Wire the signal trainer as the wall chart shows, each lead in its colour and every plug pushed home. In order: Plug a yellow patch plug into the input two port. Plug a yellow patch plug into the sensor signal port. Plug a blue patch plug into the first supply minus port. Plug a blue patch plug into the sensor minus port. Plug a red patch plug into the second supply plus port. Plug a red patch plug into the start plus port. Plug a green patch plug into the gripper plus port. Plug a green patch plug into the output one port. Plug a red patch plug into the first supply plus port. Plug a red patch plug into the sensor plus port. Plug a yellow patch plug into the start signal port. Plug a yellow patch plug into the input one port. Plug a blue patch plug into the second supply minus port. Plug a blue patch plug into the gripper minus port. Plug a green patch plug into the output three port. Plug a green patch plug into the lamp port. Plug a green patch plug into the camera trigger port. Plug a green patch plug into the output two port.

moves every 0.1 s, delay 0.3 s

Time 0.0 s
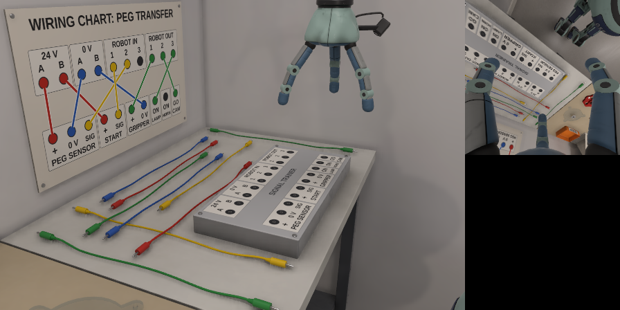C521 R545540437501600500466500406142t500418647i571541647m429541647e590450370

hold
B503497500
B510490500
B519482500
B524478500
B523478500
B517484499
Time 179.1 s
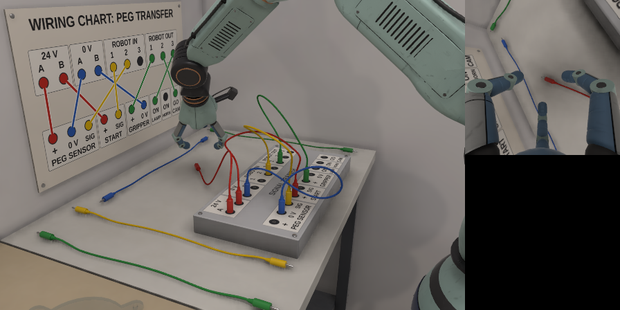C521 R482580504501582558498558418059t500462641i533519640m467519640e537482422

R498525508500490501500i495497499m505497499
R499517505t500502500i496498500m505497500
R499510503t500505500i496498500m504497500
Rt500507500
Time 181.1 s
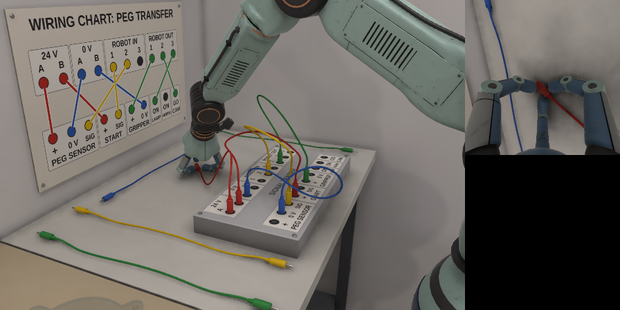C521 R478603509484582555523557421022t500481633i517509633m484509632e534493430

hold
Rt500505500m504499501
Rt500504500i495499500m505499500
Rt500500499i499501500m501502500
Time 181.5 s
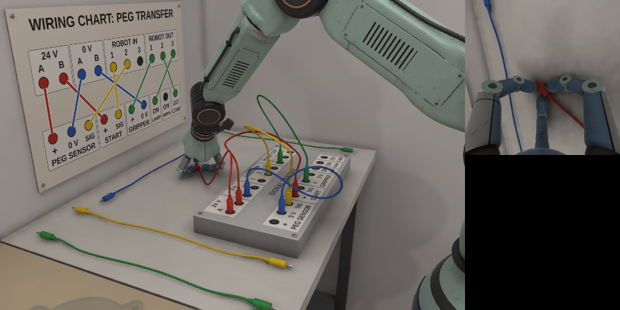C521 R478604508484582555523557421020t500482633i517507632m484507632e534493430

Rt500502498i496499497m504499497
R500502501
R500497501t500503498i495499497m505499497
R500490499t500503499i494498497m506499497
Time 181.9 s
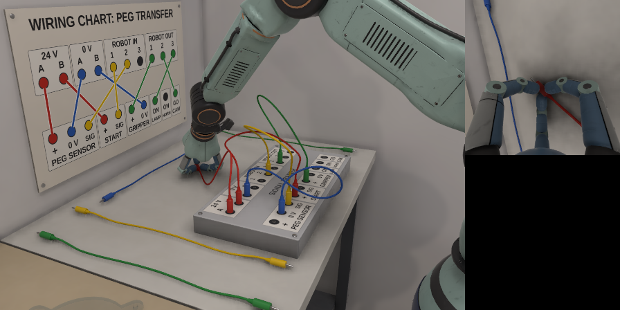C521 R478604508484582555523557421011t500486633i512506633m487506633e534493431

R501483495i493498496m507498496
R502479493t500502500i492497496
R502477493i492497495m508497495
R502482495t500502499i491497494m509497494
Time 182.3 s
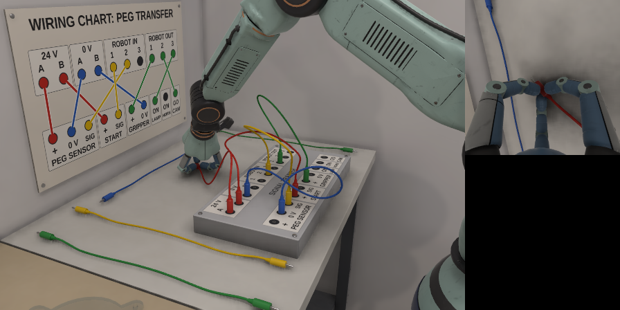C521 R478601508484582555523557421010t500488630i512505632m487505632e535490429

R501491498i490497493m510497493
Rt500503499m511496493
Ri489496492m512496492
Ri488496492
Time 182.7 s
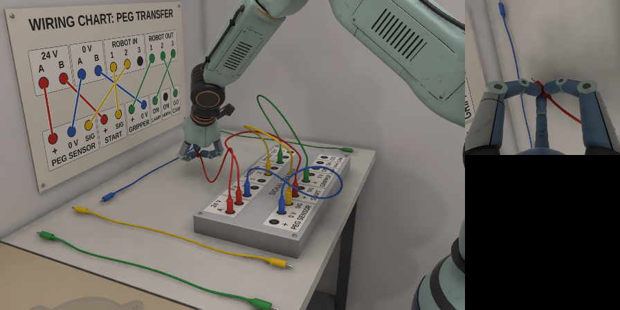C521 R479593506484582555523557421009t500489630i512505632m487505632e537486426

hold
Ri488496491
hold
Rt500501500
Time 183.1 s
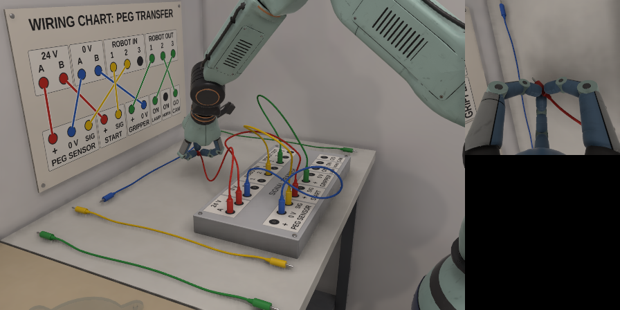C521 R479593506484582555523557421008t500490630i512505632m488505632e537485426

Ri487497491
hold
Rm512497491
Rm513497491
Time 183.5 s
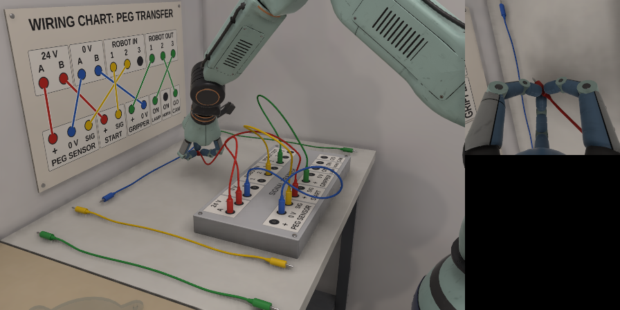C521 R479593506484582555523557421008t500490630i512504632m488505632e537485426

R500496500500501501500t500500501i488498492m512498492
R500485500499504502500m511498493
R500472500498510505500i488499492
R500460500495519509500t500499501
